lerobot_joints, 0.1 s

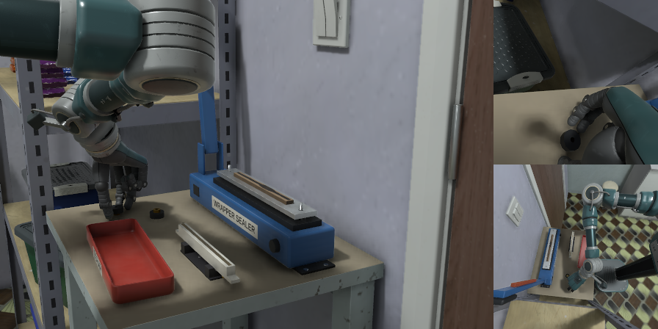R joints 84 18 -110 109 -140 54 -108, 456 129 16, -1 0 -100, 77 64 -1, 37, tips 15 21 124, 24 73 125, 6 73 125, -10 39 64, -22 39 59. Torso joints 711. Base. Camera 117 -815 350, 53 81 -26, 84 -55 -1
{"j1.pos": 83.9, "j2.pos": 17.6, "j3.pos": -110.2, "j4.pos": 108.8, "j5.pos": -140.3, "j6.pos": 54.2, "j7.pos": -107.5, "grip.pos": 39, "thumb_x.pos": 14.8, "thumb_y.pos": 20.7, "thumb_z.pos": 124.1, "index_x.pos": 24.1, "index_y.pos": 73.2, "index_z.pos": 124.9, "middle_x.pos": 6.3, "middle_y.pos": 72.8, "middle_z.pos": 125.0, "ring_x.pos": -10.1, "ring_y.pos": 39.3, "ring_z.pos": 63.9, "little_x.pos": -21.8, "little_y.pos": 39.0, "little_z.pos": 58.8, "t1.pos": 711.3, "forward.pos": 0.0, "left.pos": 0.0, "turn_left.pos": 0.0}

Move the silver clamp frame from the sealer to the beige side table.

{"j1.pos": 83.9, "j2.pos": 17.4, "j3.pos": -110.2, "j4.pos": 108.7, "j5.pos": -140.1, "j6.pos": 54.3, "j7.pos": -107.6, "grip.pos": 39, "thumb_x.pos": 15.0, "thumb_y.pos": 20.6, "thumb_z.pos": 124.1, "index_x.pos": 24.1, "index_y.pos": 73.0, "index_z.pos": 124.9, "middle_x.pos": 6.3, "middle_y.pos": 72.9, "middle_z.pos": 125.0, "ring_x.pos": -10.1, "ring_y.pos": 39.3, "ring_z.pos": 65.8, "little_x.pos": -20.8, "little_y.pos": 38.9, "little_z.pos": 59.1, "t1.pos": 711.3, "forward.pos": 0.1, "left.pos": -0.1, "turn_left.pos": 0.0}
